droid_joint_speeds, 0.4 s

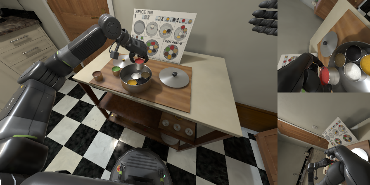R joints 54 59 6 103 -61 71 -97, 443 -278 380, -8 99 11, 96 10 -27, 96, tips 15 -12 123, 21 106 124, 4 106 125, -13 107 122, -28 104 102. L joints 91 32 -64 88 86 -69 -39, 590 67 121, 38 4 -92, -9 100 0, 31, tips 15 -15 124, 15 -77 125, 6 -45 63, -10 -42 56, -22 -42 50. Torso joints 202. Camera 140 9 428, 60 9 -80, 12 -99 -2

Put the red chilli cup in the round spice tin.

[0.00, 0.00, 0.00, 0.00, 0.00, 0.00, 0.00, 0.00, 0.000, 0.000, 0.000, 0.000, 0.000, 0.000, 0.000, 0.000, 0.000, 0.000, 0.000, 0.000, 0.000, 0.000, 0.000, -0.21, 0.03, -0.05, 0.06, -0.13, 0.17, -0.04, 0.83, 0.000, 0.000, 0.000, 0.000, 0.000, 0.000, 0.000, 0.000, 0.000, 0.000, 0.000, 0.000, 0.000, 0.000, 0.000, 0.000]
